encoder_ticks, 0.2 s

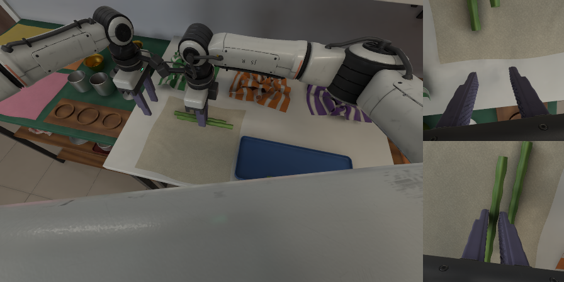R joints 73 12 -85 80 -106 89 -3, 471 -14 840, -1 -1 -100, 95 -33 0, 16. L joints 76 27 -85 73 78 -85 -62, 548 159 844, 0 0 -100, -95 31 0, 50. Torso joints 377. Base. Head -6 62. Camera 134 -7 1326, 47 -5 -88, -10 -99 0
2880,2180,1076,2963,839,3059,2018,16,2911,2351,1082,2878,2940,1081,1343,50,377,0,0,2048,1981,2754

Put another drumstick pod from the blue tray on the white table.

2870,2134,1068,2896,825,3033,2004,14,2911,2351,1082,2878,2941,1081,1343,50,377,0,0,2048,1981,2753
